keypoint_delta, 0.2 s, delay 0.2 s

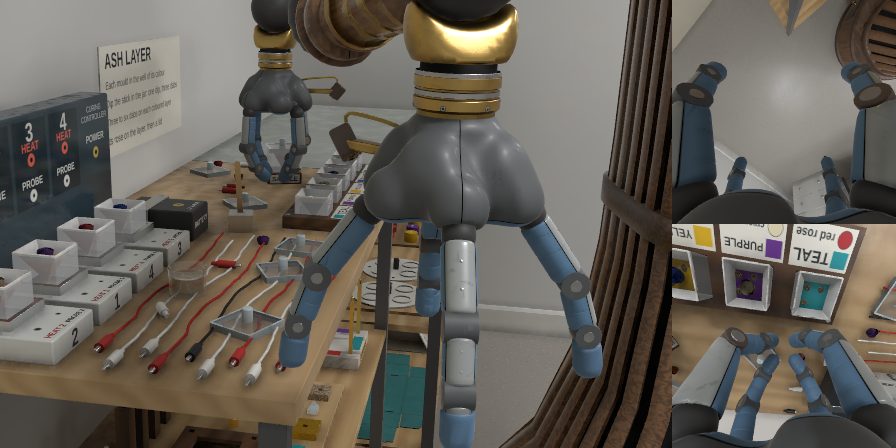R -100 316 1447, 1 100 0, -72 1 -69, 28, tips 0 -24 178, 24 0 179, 0 24 179, -24 0 178. L 85 260 569, 0 100 0, 2 0 100, 195, tips 0 110 179, 110 0 179, 0 -110 179, -110 0 179. Camera 399, 1 27 96, 100 -3 0

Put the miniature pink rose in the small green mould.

R440525467491501501504501500t500500500i500500500m500499500r501500500 L500500499501500501501501501
